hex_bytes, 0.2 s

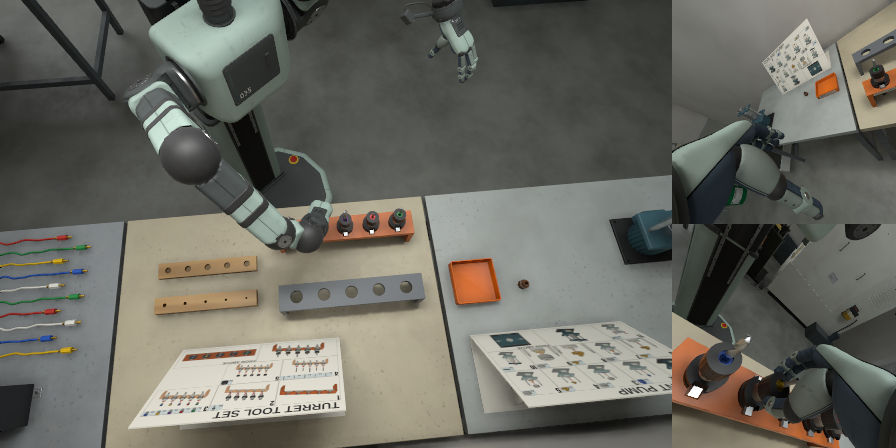R -51 938 344, 0 100 0, 26 0 97, 28, tips 12 19 104, 20 60 105, 5 59 105, -8 34 53. L 263 733 663, 0 100 0, -71 0 71, 81, tips 13 10 103, 18 -89 104, 3 -89 105, -11 -90 102. Base. Camera 1087, 0 94 34, 100 0 0

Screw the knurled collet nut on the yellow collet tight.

8047FF804803803D0ED8C7FD8237FA8017EA7F08087F37F98008017F18087FF7FE800800800000800800800800800800800800800800800800800800800
